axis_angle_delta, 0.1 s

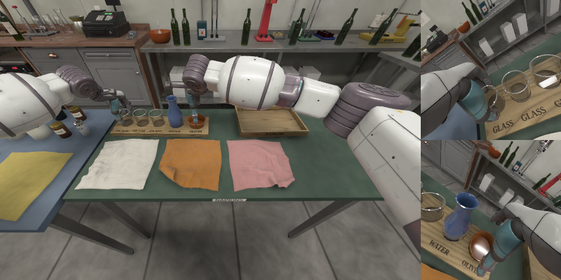R 833 71 916, 0 0 -100, 100 7 0, 119, tips 21 -13 152, 34 129 154, 9 130 155. L 835 425 886, -1 -1 -100, -100 -4 1, 53, tips 22 -19 153, 34 -92 154, 9 -94 154. Base. Head 0 46. Camera 233 0 1333, 70 0 -72, 0 -100 0

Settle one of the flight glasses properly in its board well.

right position: 0.0 0.0 0.0; thumb: 0.0 0.0 0.0; index: 0.0 0.0 0.0; middle: 0.0 0.0 0.0
left position: 0.0 0.0 -0.5; rotation: 0.14 0.99 -0.07 0.1; gripper: 3.9; thumb: 0.2 -2.2 -0.3; index: -0.1 1.0 -0.2; middle: 0.0 1.2 -0.3
base: 0.0 0.0 0.0
